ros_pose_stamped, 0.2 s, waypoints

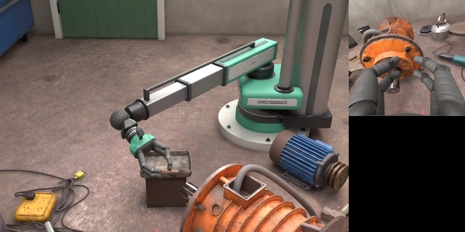R 459 818 329, -68 64 -36, 73 64 -23, 28, tips 18 -22 147, 18 22 146, -18 22 146, -18 -22 146. Camera 349 1907 1184, 6 -86 -51, -100 -6 -1
pose: {position: {x: 0.4586, y: 0.8180, z: 0.3290}, orientation: {x: -0.398, y: -0.723, z: -0.142, w: 0.547}}
gripper: {position: 0.0282}
thumb: {thumb_x: 0.0184, thumb_y: -0.0220, thumb_z: 0.1468}
index: {index_x: 0.0184, index_y: 0.0222, index_z: 0.1464}
middle: {middle_x: -0.0184, middle_y: 0.0222, middle_z: 0.1464}
ring: {ring_x: -0.0184, ring_y: -0.0222, ring_z: 0.1464}

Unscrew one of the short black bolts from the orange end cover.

pose: {position: {x: 0.4586, y: 0.8181, z: 0.3042}, orientation: {x: -0.396, y: -0.719, z: -0.144, w: 0.553}}
gripper: {position: 0.0287}
thumb: {thumb_x: 0.0184, thumb_y: -0.0222, thumb_z: 0.1470}
index: {index_x: 0.0184, index_y: 0.0226, index_z: 0.1465}
middle: {middle_x: -0.0184, middle_y: 0.0226, middle_z: 0.1465}
ring: {ring_x: -0.0184, ring_y: -0.0226, ring_z: 0.1465}
